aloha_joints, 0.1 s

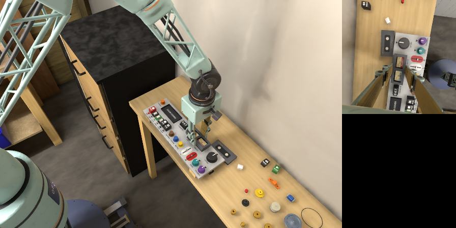R joints 15 40 111 1 28 -107, 734 -183 75, 2 0 -100, -100 -3 -2, 46. Torso joints 164. Base. Camera 331 -625 947, 33 54 -78, 84 -55 -2
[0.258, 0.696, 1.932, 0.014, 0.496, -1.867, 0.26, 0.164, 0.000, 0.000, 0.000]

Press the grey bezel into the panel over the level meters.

[0.268, 0.674, 1.999, 0.080, 0.374, -1.948, 0.20, 0.164, 0.000, 0.000, 0.000]
